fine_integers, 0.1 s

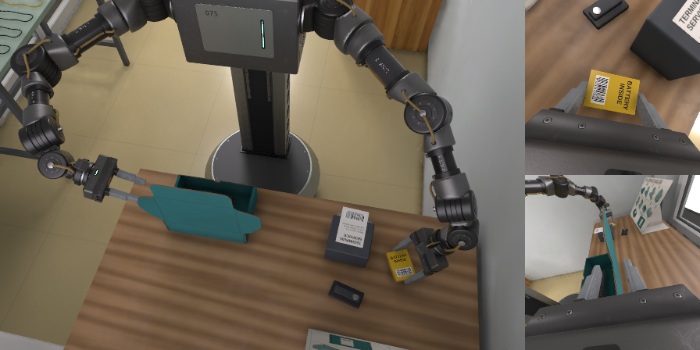R 604 -166 256, 0 94 -34, 100 0 0, 40. L 590 557 29, 21 -50 -84, -93 -37 0, 84. Base. Camera 1086 312 1239, -50 -14 -85, -20 98 -5
60363,-16578,25599,-14631,-14589,-10237,4035,59026,55749,2861,22722,-15350,6750,8433,0,0,0

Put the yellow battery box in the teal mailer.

60267,-16616,25645,-14625,-14592,-10247,4035,58883,55721,6309,22712,-15353,6742,7651,-18,0,-2
